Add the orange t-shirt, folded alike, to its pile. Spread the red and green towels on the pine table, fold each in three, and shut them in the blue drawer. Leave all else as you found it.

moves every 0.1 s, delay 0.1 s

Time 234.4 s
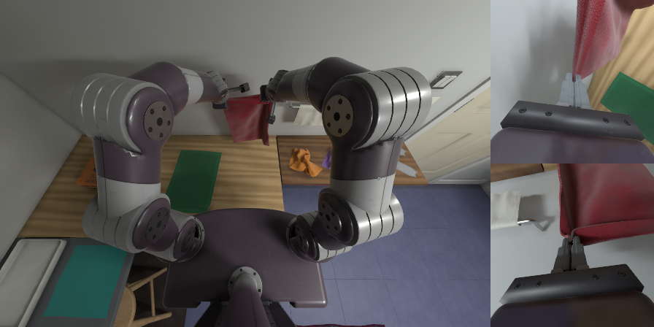C560 R525615389500571571400504496007e540541288 L480615389501571570499570429004e461543289 E500560

R503501502499491491500 L502502502499500500500
R503501502500491491500 L502501502
R503502502500491491500 L503501502
R503502502499491490500 L503502502500500500500
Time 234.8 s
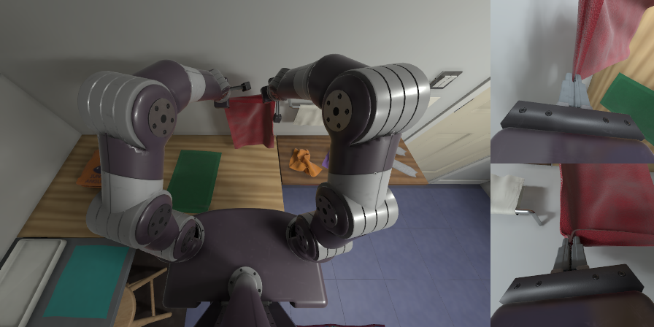C560 R527615390500572570403517482007e540541290 L481616391501572569499569428004e462543291 E500560

R503502502499491490500 L502502502
R503502502500490491500 L502501502499500500500
R503502502500491491500 L502501502
R503501502500491491500 L503501502
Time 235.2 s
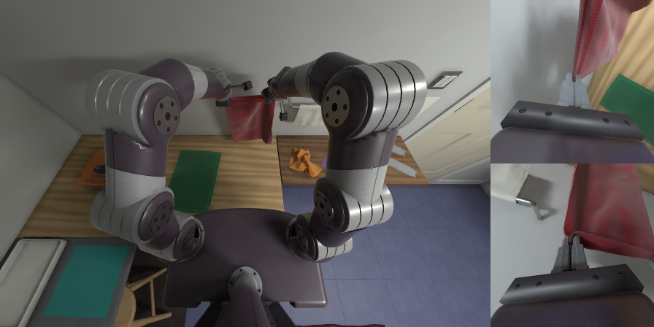C560 R528616391500573569410530468007e541541292 L482616392501573568499568427004e463544293 E500560

R502501502499491491500 L502502502
R503501502499491491500 L502502502500500500500
R503502502500491490500 L502502502499500500500
R503502502500490490500 L503501502
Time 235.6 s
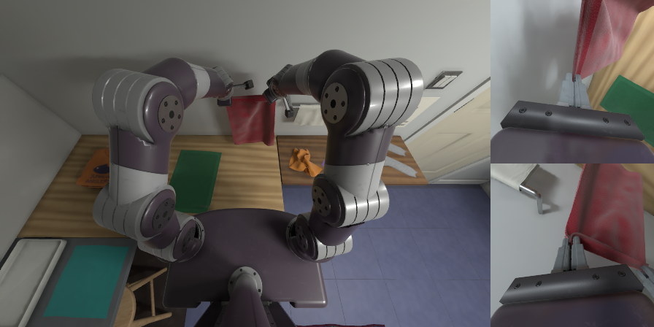C560 R529617393500574568420541456007e541541294 L483617394501573568499568427004e464545294 E500560

R503502502499490491500 L503501502
R503502502499491491500 L502501502
R502501502500492492500 L502501502500500500500
R502501501500493493500 L501501501499500500500
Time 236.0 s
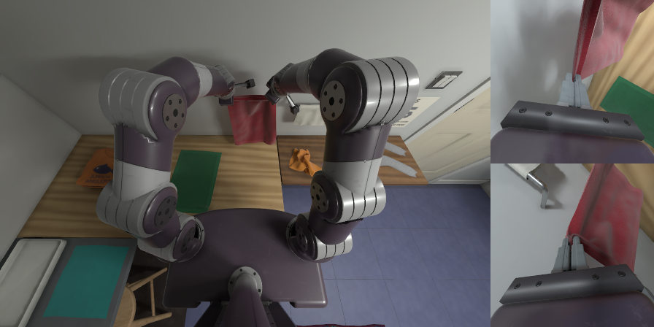C560 R530617394500574567434551444007e541541295 L485617395501574567499567426004e464545296 E500560

R502501500500495495500 L501501500
R501501500500497496500
hold
hold
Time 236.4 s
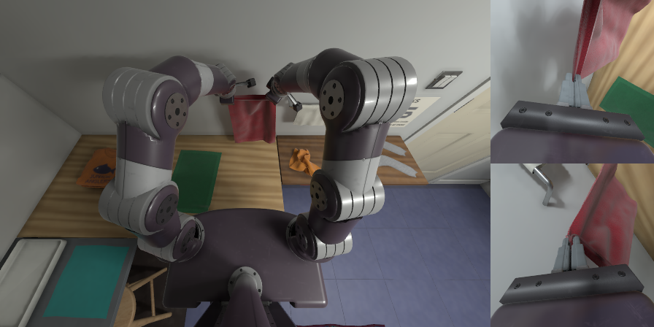C560 R531618395501575567442554440007e541542296 L485617396501575567499567425004e465546297 E500560

L499501499
hold
hold
L500500499
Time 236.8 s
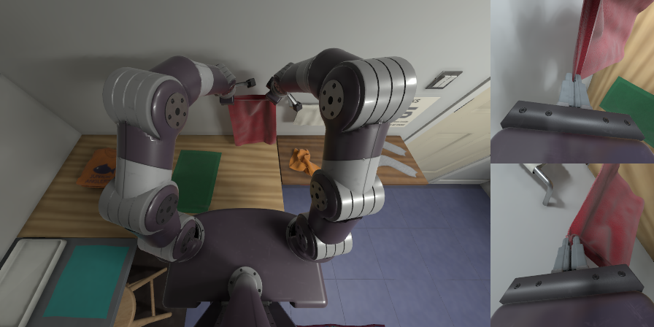C560 R531618395501574567441555440007e541542296 L485618396501574567499567426004e465546297 E500560

hold
hold
hold
hold
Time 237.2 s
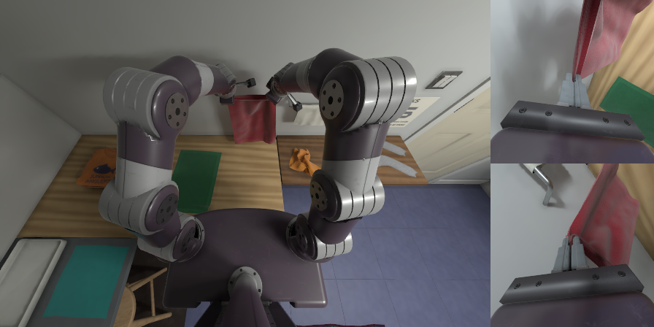C560 R531618395501574567441555440007e541542296 L485617396501574567499567426004e465546297 E500560

hold
hold
hold
hold
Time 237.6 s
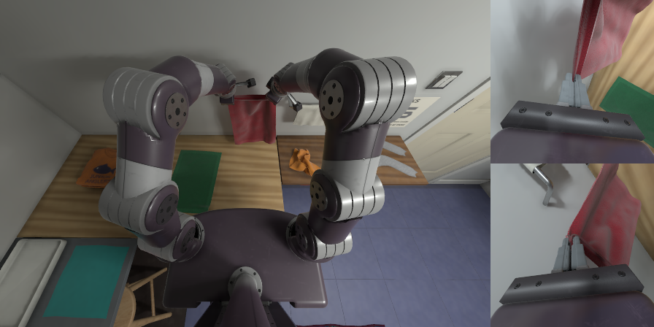C560 R531618395501574567441555440007e541542296 L485617396501574567499567426004e465546297 E500560

hold
hold
hold
hold
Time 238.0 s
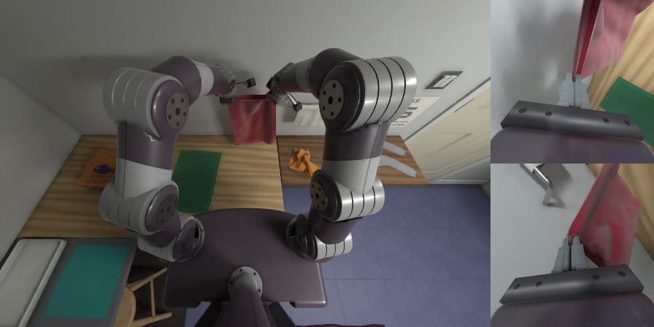C560 R531618395501574567441555440007e541542296 L485617396501574567499567426004e465546297 E500560

hold
hold
hold
hold
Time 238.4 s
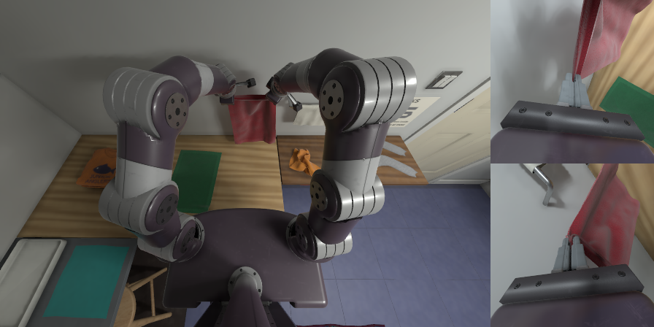C560 R531618395501574567441555440007e541542296 L485617396501574567499567426004e465546297 E500560

R497506510498500500500 L497506510498500500500
R495511521496500500500 L494511521496500500500
R494515524496499500500 L493515524496500500500
R495515519496499500500 L494515520496500500500
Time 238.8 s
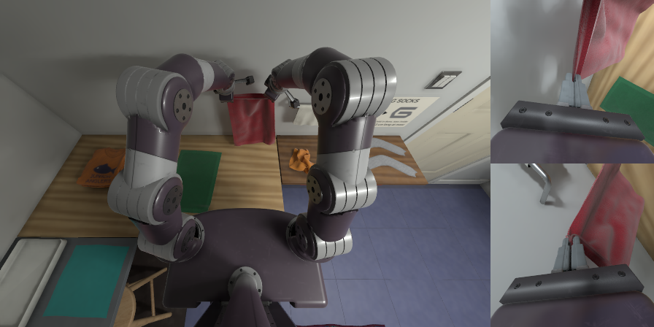C560 R529620401501577564441552438007e540545302 L484620402501577564499564423004e465548303 E500560

R496513511496500499500 L495513511496500500500
R497512504496500500500 L496512504496500500500
R498513500495500500500 L498514499495500501500
R500515498494500500500 L499516497494500501500
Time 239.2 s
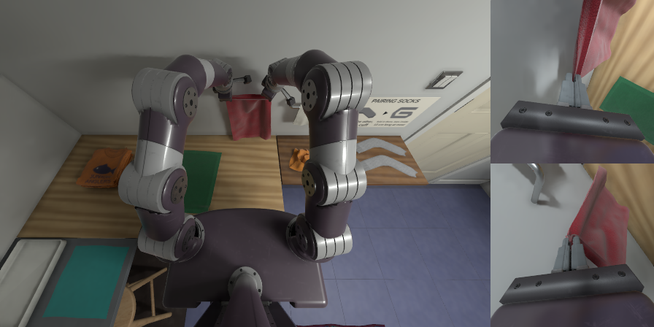C560 R528626406500581558442547434007e539550309 L482626407501581558499558419004e466553310 E500560

R500516496493500500500 L499516496493500500500
R499515494493500500500 L499515494493499500500
R498513488492500500500 L498512488492500500500
R498510482492500500500 L497509482491500500500
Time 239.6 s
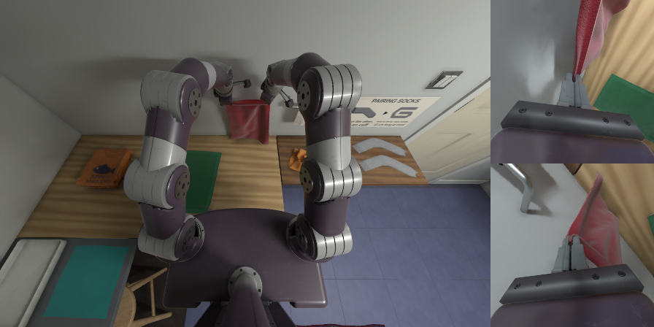C560 R527633404500587549442540429007e538553312 L482633405501587549499549413004e466556313 E500560

R497508476491500500500 L497507476491500500500
R497507471491500500500 L497507471491500500500
R497508469491500500500 L496509469491500500500
R496510469490500500500 L496510468490500500500
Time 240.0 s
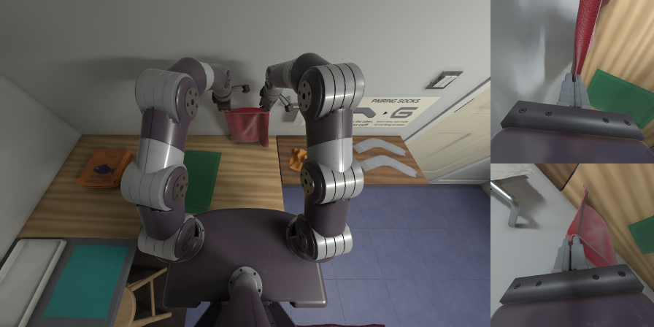C560 R526636393500593537441530425007e538552311 L481636394501593538499538407004e465555312 E500560

R496513471491501500500 L496513470490500500500
R497517472491503501500 L497516472491500500500
R498520473491504501500 L497519473491500500500
R498522473491504501500 L497522472491500500500
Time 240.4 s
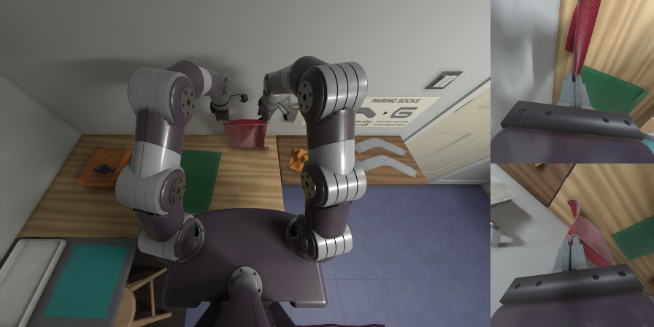C560 R525642381500597525439520423007e537550309 L479642382501597525498525403004e464553309 E500560

R498525472491504502500 L497525472491500500500
R498527472491504502500 L498526472491500500500
R497527472491504501500 L498527471491500500500
R497527472491503501500 L498527472491500500500
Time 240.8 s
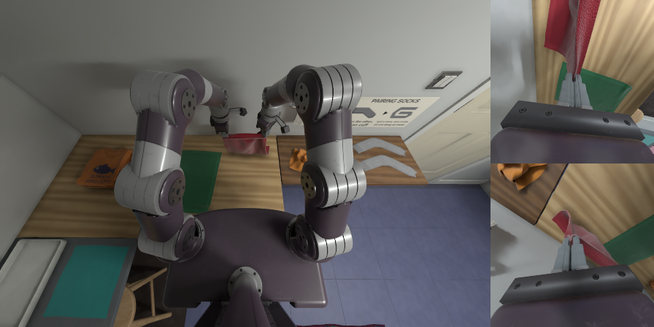C560 R523653369499599512434508426006e536552310 L478653370501599512498512401004e464554310 E500560

R498528472494504501500 L498528472494500500500
R498528474497506501500 L498527473497500500500
R498528473498507500500 L498528472
R498528473499506500500 L498529473499500500500
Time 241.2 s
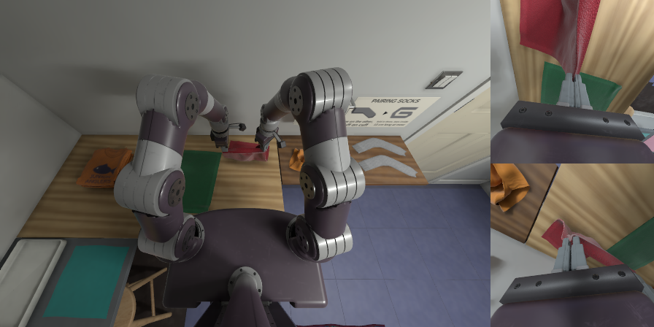C560 R522665358499600504428502430006e535554312 L477665358501600504498504400004e465556311 E500560

R498530473499506500500 L498530473498500500500
R498531473498507500500 L499530473
R498531473498507500500 L499530474499500500500
R499531473499506500500 L498530473499500501500
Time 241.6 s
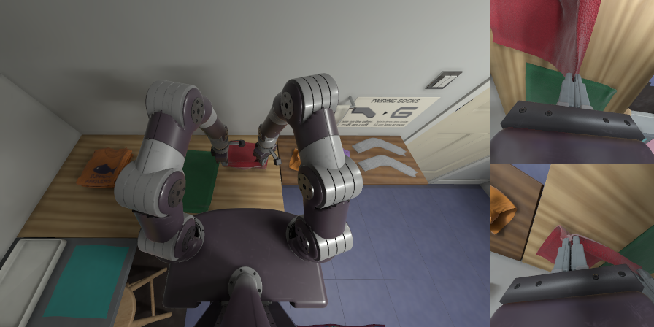C560 R521679346500600502422501438006e531559314 L476679347501600502498502400004e467560312 E500560

R499530474499506500500 L498530473498500501500
R498529473499506500500 L499530473
R498528476500507501500 L499528476500500499500
R498527478501509502500 L499527477502500499500
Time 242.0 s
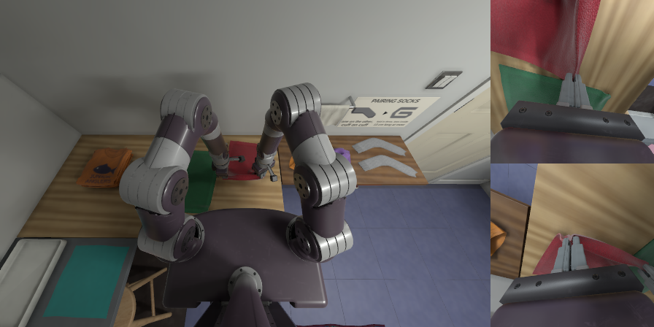C560 R521692335500600500416500446006e527566318 L475692335500600500498500400004e469567316 E500560

R499526479502509502500 L499526478503500499500
R499527478503509502500 L499527477503500499500
R498526478503509503500 L499525478
R499523479502510502500 L499523479502500499500
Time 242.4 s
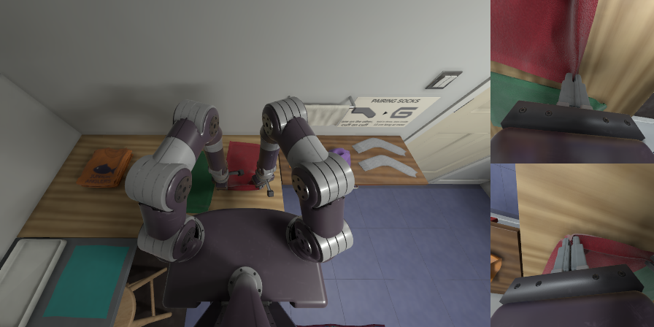C560 R520704325498600504409500458006e524576319 L475704326501600504498504400004e472576318 E500560

R500520480502509502500 L499520481503500499500
R499516483501505501500 L500516482
R500512484 L500512484
R500508487 L500508487
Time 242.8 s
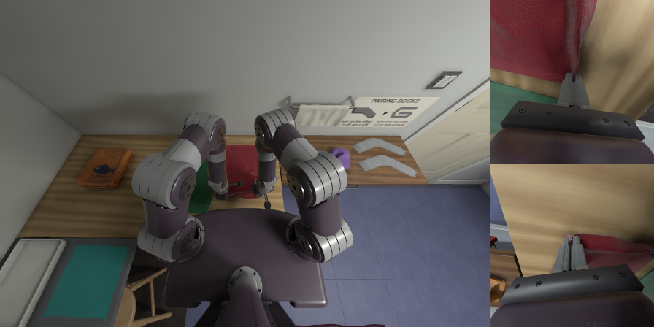C560 R520711318497600506406499467006e520585320 L474712318502600507498507400004e475585319 E500560

R500506490500500501500 L500506490
R500503494
L500502498
hold
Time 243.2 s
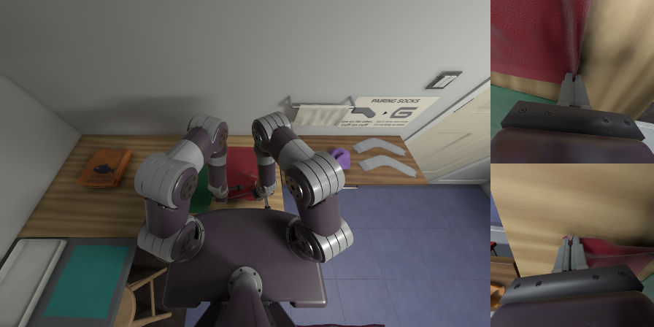C560 R520713314496600506406499467006e518587319 L474713315502600507498507400004e476588319 E500560

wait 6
R500502499
R500503499
hold
hold
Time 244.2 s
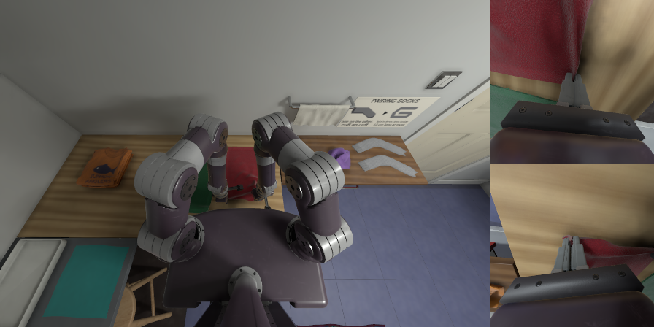C560 R520713314496600506406499467006e518588320 L474713315502600507498507400004e476588319 E500560

R500492498498500499500 L500488496498500501500
R500485497497500498500 L500477494496500501500
R500487496496500498500 L500479493495500501500
R500492496496501498500 L500487495495499502500
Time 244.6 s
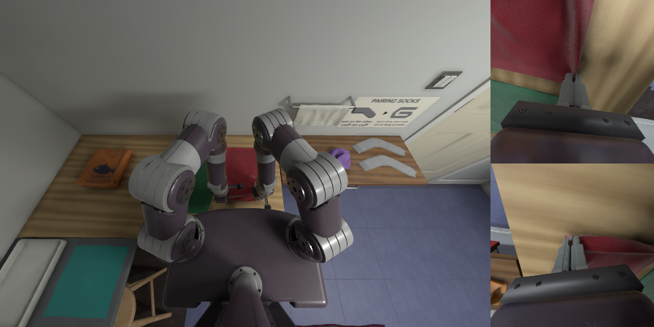C560 R520709313498600503406499467006e518584318 L474707314501600503498503400004e476582317 E500560

R500499498498503498500 L500498497495500502500
R500505499499504499500 L500508498494500502500
R500508499500505500500 L500513499493500502500
R500509499500506500500 L500514498493500502500
